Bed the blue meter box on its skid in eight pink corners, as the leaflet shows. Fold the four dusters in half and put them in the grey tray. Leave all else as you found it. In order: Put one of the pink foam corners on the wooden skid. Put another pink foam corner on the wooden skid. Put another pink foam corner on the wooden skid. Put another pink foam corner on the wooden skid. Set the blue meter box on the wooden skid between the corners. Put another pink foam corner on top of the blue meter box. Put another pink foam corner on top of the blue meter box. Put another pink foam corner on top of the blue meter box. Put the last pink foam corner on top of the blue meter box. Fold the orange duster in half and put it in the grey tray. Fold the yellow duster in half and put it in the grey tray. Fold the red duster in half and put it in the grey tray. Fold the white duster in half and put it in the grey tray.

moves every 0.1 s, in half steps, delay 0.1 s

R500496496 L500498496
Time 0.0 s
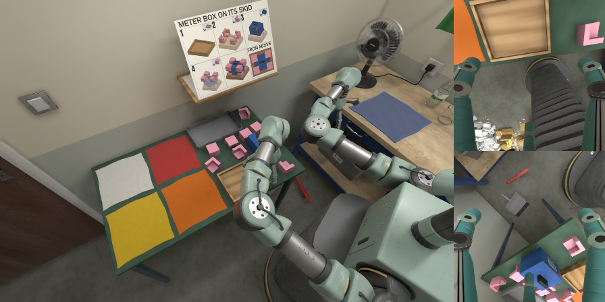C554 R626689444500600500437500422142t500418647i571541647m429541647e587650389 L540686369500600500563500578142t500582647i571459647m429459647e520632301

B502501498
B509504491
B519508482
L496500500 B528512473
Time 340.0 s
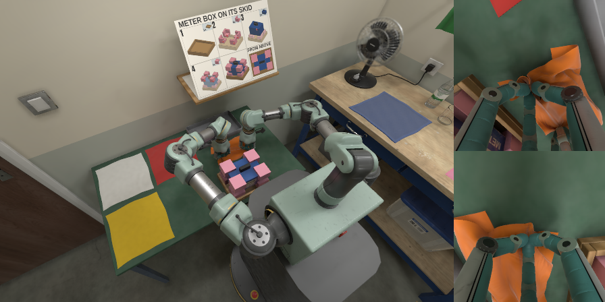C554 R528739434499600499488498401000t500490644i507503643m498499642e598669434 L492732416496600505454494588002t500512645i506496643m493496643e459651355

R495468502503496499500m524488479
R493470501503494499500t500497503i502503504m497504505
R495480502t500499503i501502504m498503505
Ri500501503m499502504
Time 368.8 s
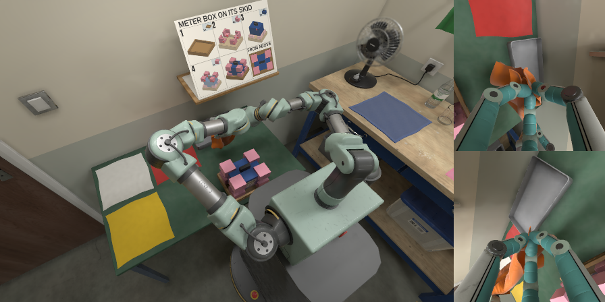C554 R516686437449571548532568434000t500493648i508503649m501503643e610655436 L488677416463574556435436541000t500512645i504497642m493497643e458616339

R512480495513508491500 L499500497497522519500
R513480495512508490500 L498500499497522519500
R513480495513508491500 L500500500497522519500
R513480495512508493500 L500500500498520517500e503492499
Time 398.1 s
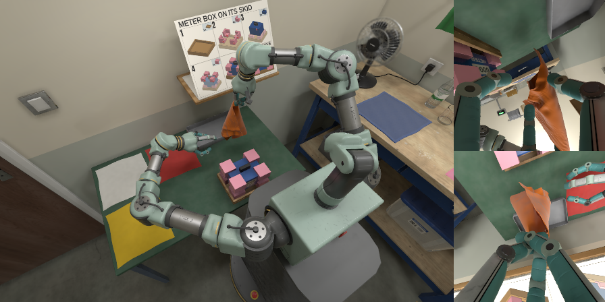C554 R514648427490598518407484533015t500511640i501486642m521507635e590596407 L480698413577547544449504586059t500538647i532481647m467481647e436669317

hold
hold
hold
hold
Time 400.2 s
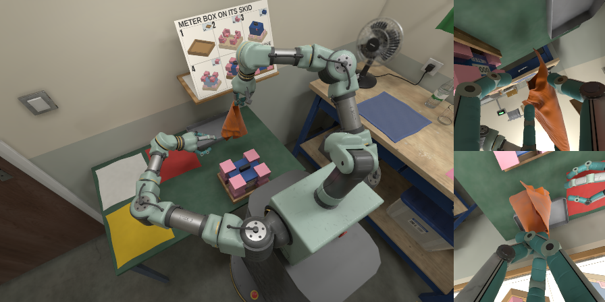C554 R514648427490598518408484536015t500511640i501486642m521507635e591595407 L480698413577547544449504586059t500538647i532481647m467481647e436669317

R503498499498520504500e492506503
R503500499497524505500e494512508
R503500499497528505500
R503500499497528505500
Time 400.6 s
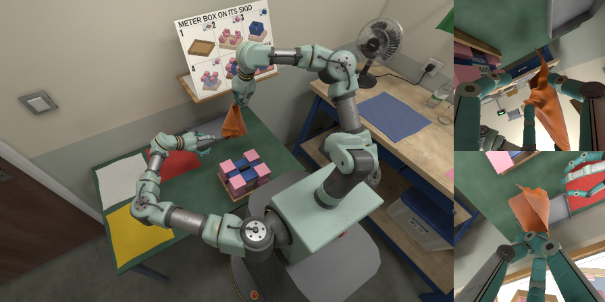C554 R514649427490598518414482548015t500511640i501486642m521507635e590596407 L480698413576547544449504586059t500538647i532481647m467481647e436669317

R503498499497528505500
R504498497497528505500e494506504
R503500499497528505500e493512510
R503502499497528505500
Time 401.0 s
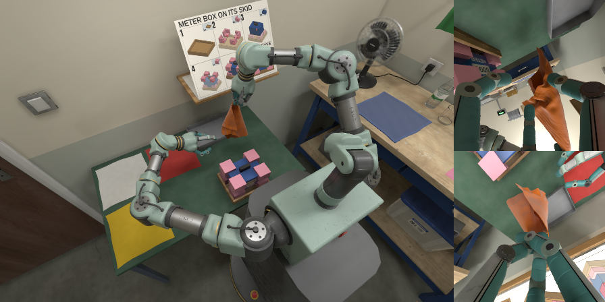C554 R514649427490598518425480563015t500511640i501486642m521506635e590596407 L480698413577547544449504586059t500538647i532481647m467481647e436669317

R502500501497528505500
R503498499497528505500
R504498497497528505500e494506504
R504500497497528505500e493514510
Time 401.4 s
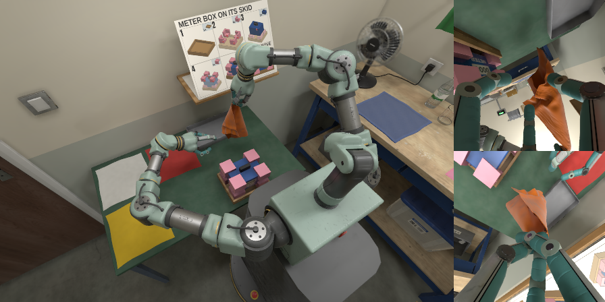C554 R514649427490598518438479576015t500511640i501486642m521506635e590595406 L480698413577547544449504586059t500538647i532481647m467481647e436669317

R503500499497528505500
R502500501497528505500
R503498499497528505500
R501500498497528505500e494506504
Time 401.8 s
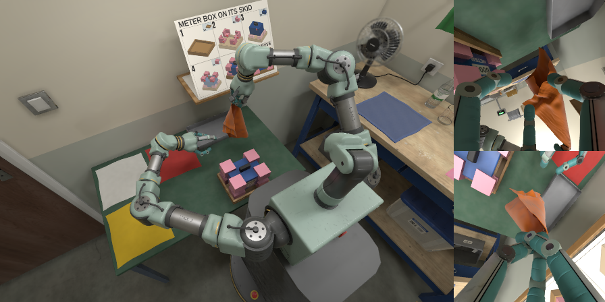C554 R513650427490598518453479586016t500511640i501486642m521506635e590596406 L480698413577547544449504586059t500538647i532481647m467481647e436669317

R503500499496528507500
R503500499496528507500e493512510
R503500499497528505500
R503500499497528505500
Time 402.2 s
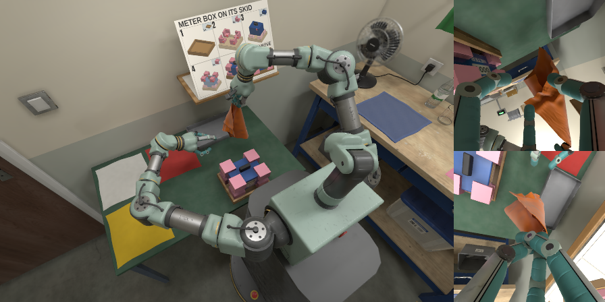C554 R513650427490598518470480593016t500511640i501486642m521506635e590596407 L480698413576547544449504586059t500538647i532481647m467481647e436669317

R501498498497528505500e492504503
R503498499497528505500
R503500499497528505500e492510507
R503500499497528505500
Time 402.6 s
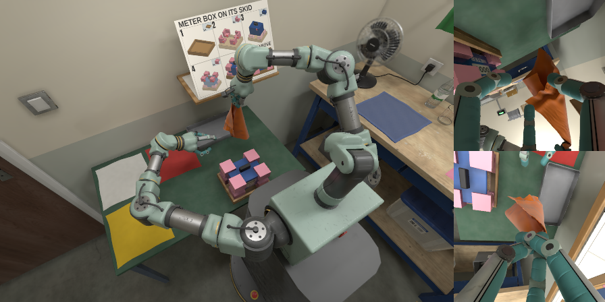C554 R513650427490598518487481597016t500511640i501486642m521506635e589596407 L480698413577547544449504586059t500538647i532481647m467481647e436669317

R503500499497528505500e493510505
R503498499497528505500e494512508
R503500499497528505500
R503500499496528507500
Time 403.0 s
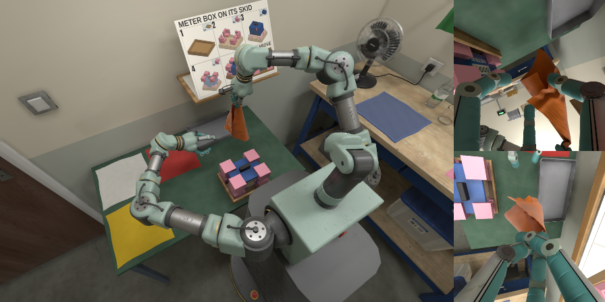C554 R513651427490598518505482598016t500511640i501486642m521506635e589597407 L480698413577547544449504586059t500538647i532481647m467481647e436669317

R503500499496528507500
R504500497497528505500e492506503
R504500497497528505500
R503500499497528505500e492510507
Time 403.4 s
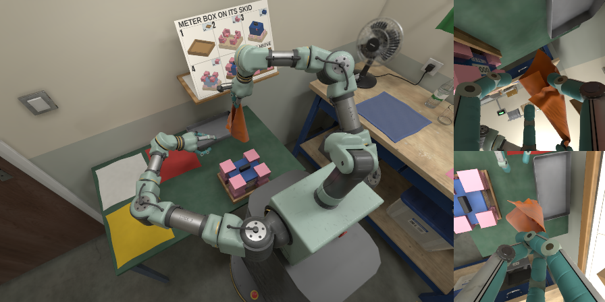C554 R513651427490598518523484596016t500511640i501486642m521506635e589597407 L480698413577547544449504586059t500538647i532481647m467481647e436669317

R502498501497528505500
R503500499497528505500
R503500499497528505500
R504500497497528505500
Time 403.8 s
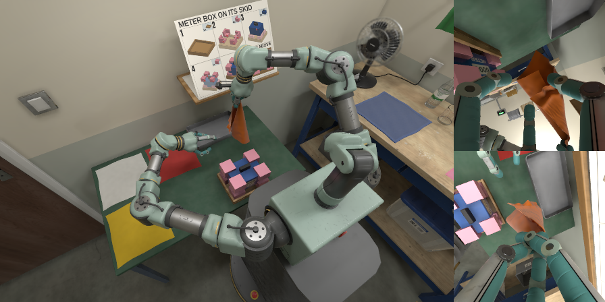C554 R512652427490598518540487591016t500511640i501486642m521506635e589596406 L480698413576547544449504586059t500538647i532481647m467481647e436669317

R503498499497526505500
R503498499497524505500
R503498499498520504500
R503498499498514504500
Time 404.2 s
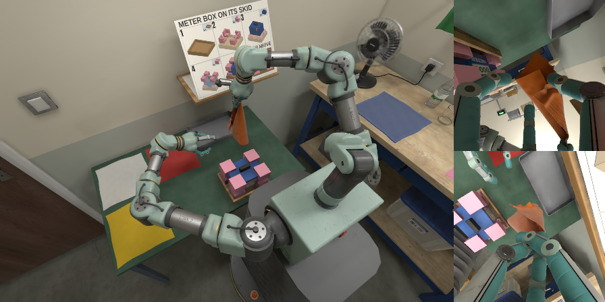C554 R512652427490598518554490583016t500511640i501486642m521506635e589595405 L480698413577547544449504586059t500538647i532481647m467481647e436669317

R503498499499510502500
R503498499499506502500
hold
hold
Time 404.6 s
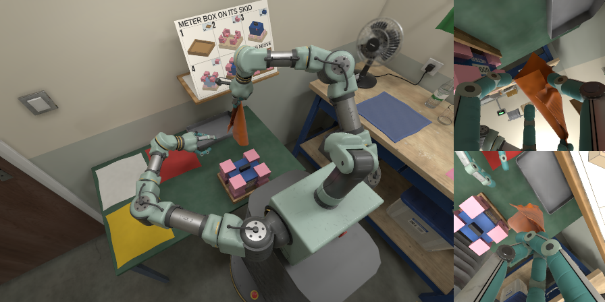C554 R512652427490598518558491581016t500511640i501486642m521506635e588594405 L480698413576547544449504586059t500538647i532481647m467481647e436669317

hold
hold
hold
hold
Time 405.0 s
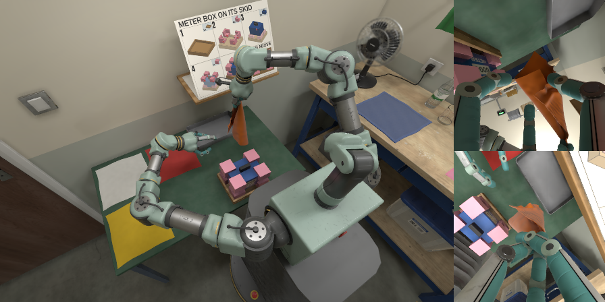C554 R512652427490598518558491581016t500511640i501486642m521506635e588594405 L480698413577547544449504586059t500538647i532481647m467481647e436669317

hold
hold
hold
hold
hold
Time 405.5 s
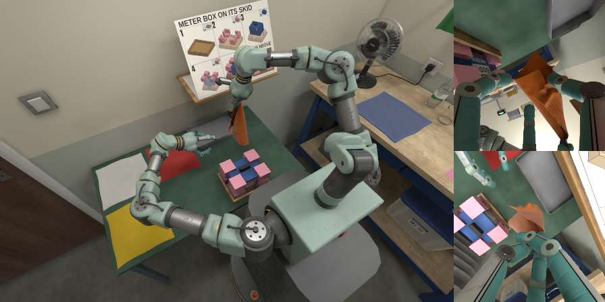C554 R512652427490598518558491581016t500511640i501486642m521506635e588594405 L480698413577547544449504586059t500538647i532481647m467481647e436669317

hold
hold
hold
hold
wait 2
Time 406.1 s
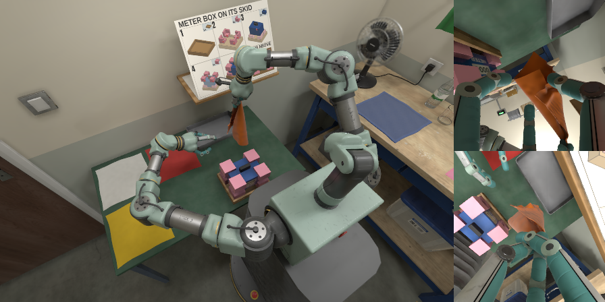C554 R512652427490598518558491581016t500511640i501486642m521506635e588594405 L480698413577547544449504586059t500538647i532481647m467481647e436669317

hold
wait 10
L510494498500496500500t500495500i496503500m504503500
L517492497499492502500
L522488495501488503500t500495500i496502500m504503500
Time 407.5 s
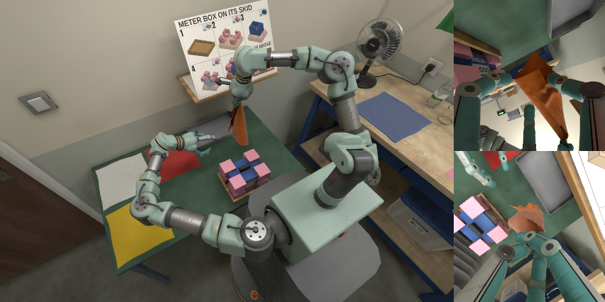C554 R512652427490598518558491581016t500511640i501486642m521506635e588594405 L480698413576547544448504585055t500535647i531482647m469482647e436669316

L527486495500486504500t500499500i499501500m502501500
L529484494498484504500t500492498i490505497m510505497
L531484495498482504500t500498500i498501500m502501500
L529484494498482504500t500492498i490505497m510505497
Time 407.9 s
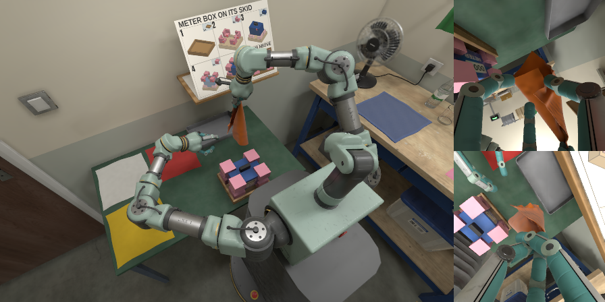C554 R512652427490598518558491581016t500511640i501486642m521506635e588594405 L484696413571549551440503580041t500529646i525486645m475486645e435667312

L529482494501482503500t500502501i503499501m497498501
L529484494498484504500m497498501
L529482494499484502500
L529484494498484504500e498470499
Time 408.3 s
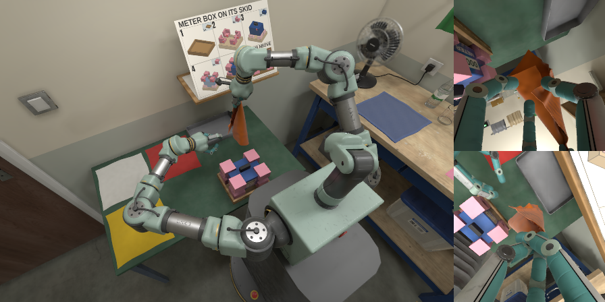C554 R512652427490598518558491581016t500511640i501486642m521506635e588594405 L489694412564551558432502573042t500529646i525486646m475485646e434663310

L531484495498482504500e498464499
L531484495498482504500e501460503
L531484495499482502500
L530484497498484504500
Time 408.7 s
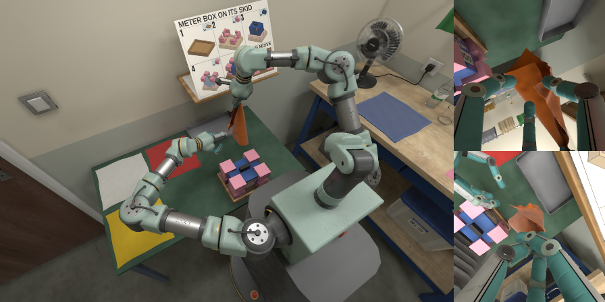C554 R512652427490598518558491581016t500511640i501486642m521506635e588594405 L494691412556553564424501565044t500530647i526485646m474485646e434656309

L530486499498484504500
L529486505499486502500
L526490510499488502500
L523494520499492502500e510486534
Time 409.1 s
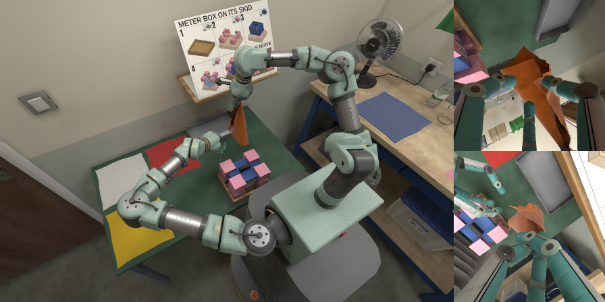C554 R512652427490598518558491581016t500511640i501486642m521506635e588594405 L498689412549554569418500558045t500530647i526485646m474485646e434651312

L520496528499494502500
L518498536
L516500539
L515502543
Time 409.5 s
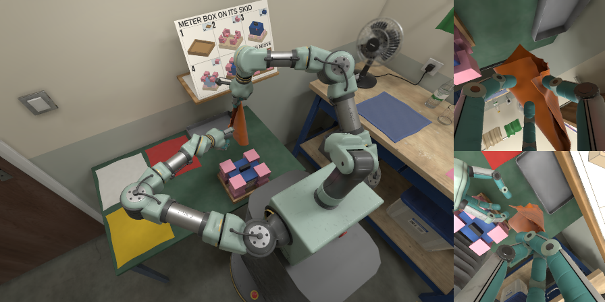C554 R512652427490598518558491581016t500511640i501486642m521506635e588595404 L501689418546554570416500555045t500530647i526485646m474485646e436650318

L514502540
L512500530
L508500520
L506498510
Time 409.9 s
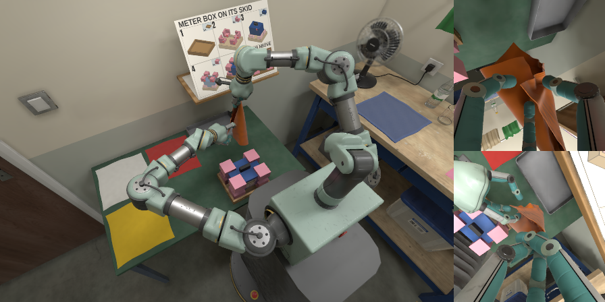C554 R512652427490598518558491581016t500511640i501486642m521506635e588595404 L503690425546554570417500555045t500530647i526485646m474485646e439650324

hold
hold
hold
hold
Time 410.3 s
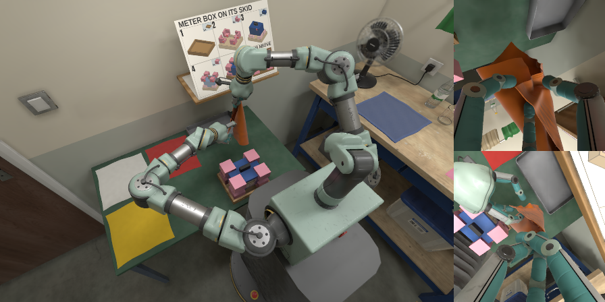C554 R512652427490598518558491581016t500511640i501486642m521506635e588595404 L503690426546554570416500555045t500530647i526485646m474485646e439650325

hold
hold
hold
hold
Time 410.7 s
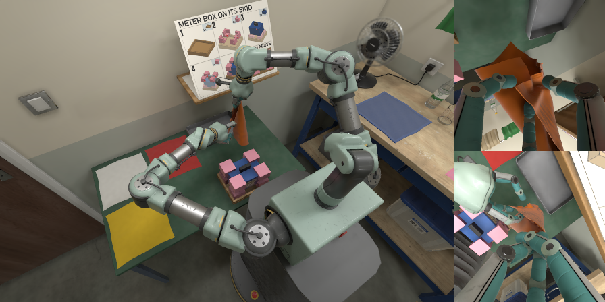C554 R512652427490598518558491581016t500511640i501486642m521506635e588595404 L503690426546554570416500555045t500530647i526485646m474485646e439650325

hold
hold
Lt500498500i499500500m501501500
Lt500495500i496502500m504502500
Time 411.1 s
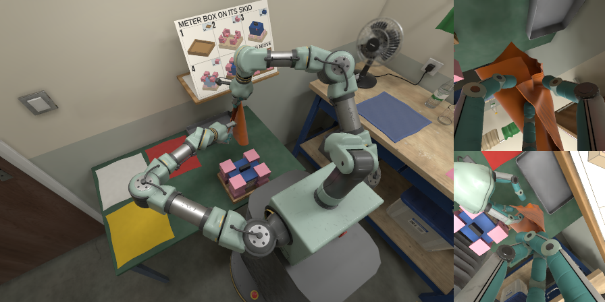C554 R512652427490598518558491581016t500511640i501486642m521506635e588595404 L503690426546554570416500555044t500530647i526485646m474485646e439650325

hold
Lt500495500m504502500
Lt500495500i496502500m504502500
Lt500495500m504502500
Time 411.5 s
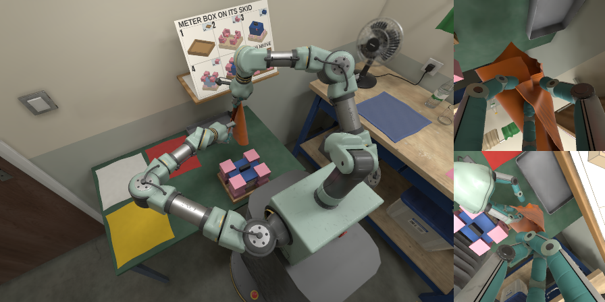C554 R512652427490598518558491581016t500511640i501486642m521506635e588595404 L503690426546554570416500555035t500524647i523487646m478487646e439650325

Lt500495500i497502500m504502500
Lt500495500i497502500m504503500
Lt500495500i497502500m504503500
Lt500495500i496502500m504503500
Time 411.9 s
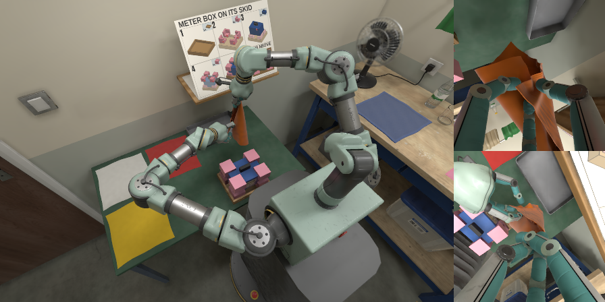C554 R512652427490598518558491581016t500511640i501486642m521506635e588595404 L503690426546554570416500555024t500518647i519489646m482490647e439650325

Lt500495500m504502500
Lt500495500i496502500m504502500
Lt500495500i496502500m504502500
Lt500495500m504502500
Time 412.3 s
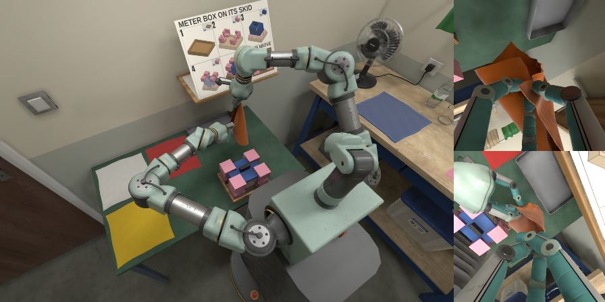C554 R512652427490598518558491581016t500511640i501486642m521506635e588595404 L503690426546554570416500555014t500512647i515491646m487492647e439650325

Lt500495500i496502500m504503500
Lt500495500i496502500m504503500
Lt500495500i496502500m505503500
Lt500494499i496503500m505503499
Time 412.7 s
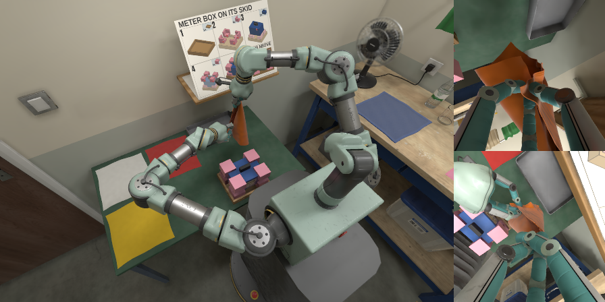C554 R512652427490598518558491581016t500511640i501486642m521506635e588595404 L503690426546554570416500555005t500507648i511493647m490494647e439650325

Lt500493499i496503500m506504499
Lt500498498i495504499m507505498
Lt500498498i494505499m503503498
Li493505499
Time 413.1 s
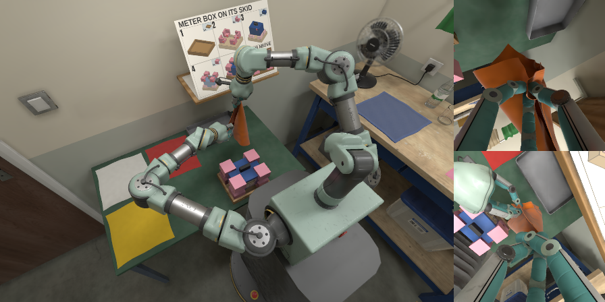C554 R512652427490598518558491581016t500511640i501486642m521506635e588595404 L503690426546554570416500555003t500507649i509494648m492494649e439650325

hold
Lt500494497i495504496m506505497
Lt500490495i491506493m511507494
Lt500488494i487508491m514509492
